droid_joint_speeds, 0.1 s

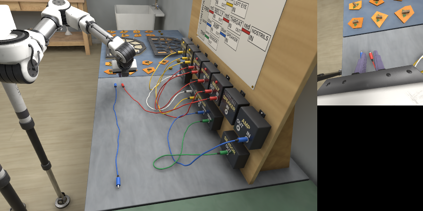R joints -79 108 100 127 -74 -103 -142, 596 253 80, -5 64 -77, 100 8 0, 22. Torso joints 623. Base. Camera 574 -712 574, 18 79 -58, 98 -19 5

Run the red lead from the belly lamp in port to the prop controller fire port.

[-0.02, -0.02, 0.05, -0.03, 0.01, 0.00, -0.03, 0.80, -0.006, 0.000, 0.000, 0.00]
